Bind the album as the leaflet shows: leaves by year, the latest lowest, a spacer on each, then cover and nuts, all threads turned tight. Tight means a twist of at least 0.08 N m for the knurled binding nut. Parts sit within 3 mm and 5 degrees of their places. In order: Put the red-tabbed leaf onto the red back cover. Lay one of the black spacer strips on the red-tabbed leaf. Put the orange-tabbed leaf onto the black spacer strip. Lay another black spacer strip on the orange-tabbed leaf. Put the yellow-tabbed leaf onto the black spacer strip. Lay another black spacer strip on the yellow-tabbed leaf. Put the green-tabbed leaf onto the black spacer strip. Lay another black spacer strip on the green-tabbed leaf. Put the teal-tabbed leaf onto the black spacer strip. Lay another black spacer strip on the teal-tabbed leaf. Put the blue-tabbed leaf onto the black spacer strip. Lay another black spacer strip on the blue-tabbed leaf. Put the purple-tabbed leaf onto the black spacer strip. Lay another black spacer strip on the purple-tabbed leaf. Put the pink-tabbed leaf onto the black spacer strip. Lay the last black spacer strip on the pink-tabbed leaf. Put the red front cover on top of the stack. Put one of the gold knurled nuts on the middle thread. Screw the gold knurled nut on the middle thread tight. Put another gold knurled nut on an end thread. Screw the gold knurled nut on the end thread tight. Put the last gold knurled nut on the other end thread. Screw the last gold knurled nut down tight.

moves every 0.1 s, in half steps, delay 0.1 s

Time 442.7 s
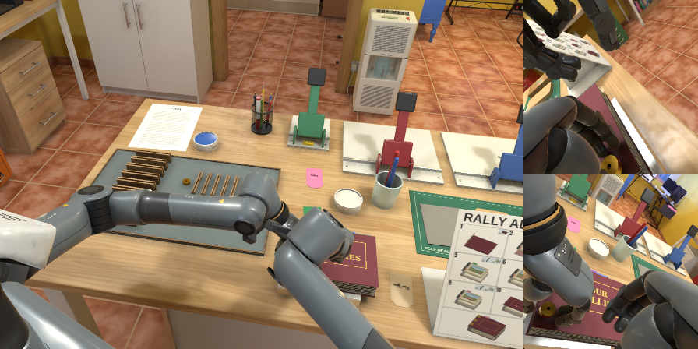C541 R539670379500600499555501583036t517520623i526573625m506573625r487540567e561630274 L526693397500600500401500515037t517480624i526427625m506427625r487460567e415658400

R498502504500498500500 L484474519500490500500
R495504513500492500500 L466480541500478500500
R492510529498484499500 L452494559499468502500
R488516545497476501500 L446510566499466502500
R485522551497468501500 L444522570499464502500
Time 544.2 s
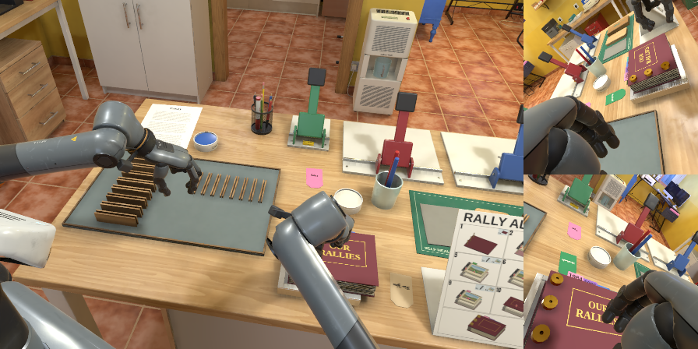C541 R540670389500600499554501584035t517521624i526573625m506573625r487540567e557660290 L455661422500600500407500464037t516480623i526426625m506427624r487460566e348634391

hold
hold
hold
hold
hold
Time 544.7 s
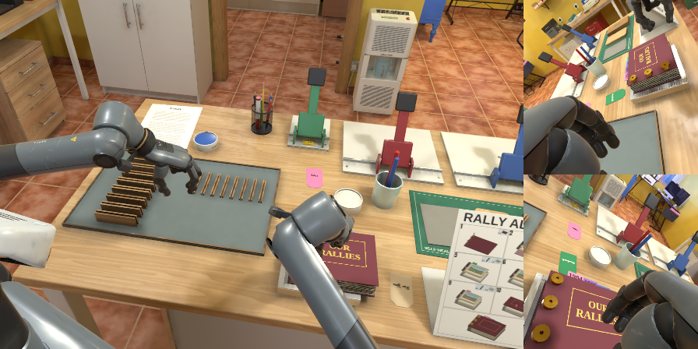C541 R540670389500600499554501584035t517521624i526573625m506573625r487540567e557660290 L455661422500600500407500464037t516480623i526426625m506427624r487460566e348634391

hold
hold
hold
hold
hold
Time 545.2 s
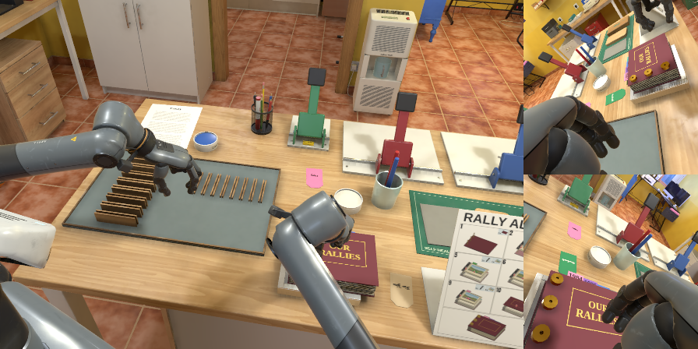C541 R540670389500600499554501584035t517521624i526573625m506573625r487540567e557660290 L455661422500600500407500464037t516480623i526426625m506427624r487460566e348634391

done
